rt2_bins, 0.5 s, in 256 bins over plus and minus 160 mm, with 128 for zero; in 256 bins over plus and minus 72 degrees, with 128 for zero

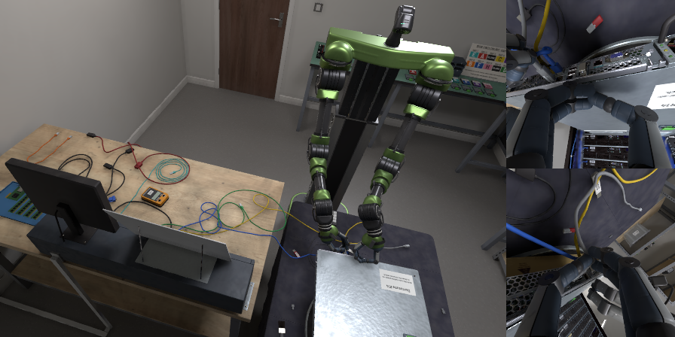R 658 10 917, 5 78 -62, -74 44 50, 0, tips 0 -6 145, 12 5 147, -12 7 146. L 724 79 941, 43 -17 -89, 38 92 1, 0, tips 0 5 129, 12 -3 127, -12 -3 130. Base. Camera 1466 -332 2107, -70 -11 -70, -24 97 8

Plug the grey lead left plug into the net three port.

0 131 128 129 128 130 128 255 128 128 128 128 128 128 128 128 128 128 128 128 128 128 128 255 128 128 128 128 128 128 128 128 128 128 128 128
